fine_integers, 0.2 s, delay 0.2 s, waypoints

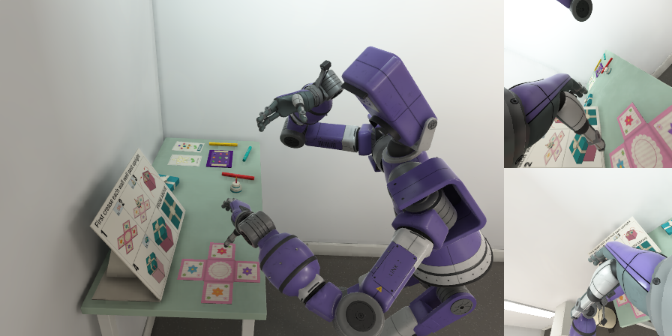R 430 32 1306, 17 96 -23, 96 -22 -19, 96, tips 15 -12 123, 21 106 124, 4 106 125, -13 107 122. L 556 70 972, 50 -31 -81, 0 93 -36, 96, tips 15 12 123, 21 -106 124, 4 -106 125, -13 -107 122. Base. Camera 472 904 1653, 3 -87 -50, -100 -6 5
42963,3164,130572,-16092,-10943,-10798,9600,1495,-1202,12307,2111,10564,12424,395,10632,12533,-1254,10667,12163,55618,7000,97240,-1239,25791,-4757,9600,1503,1197,12309,2111,-10565,12424,398,-10619,12530,-1255,-10691,12154,0,0,0

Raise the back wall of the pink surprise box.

42943,3121,130583,-16124,-10930,-10800,9600,1492,-1200,12307,2112,10562,12425,393,10631,12533,-1256,10666,12164,55683,6933,97247,-1288,25795,-4762,9600,1501,1196,12309,2112,-10563,12425,398,-10617,12531,-1257,-10691,12153,-1272,2655,285
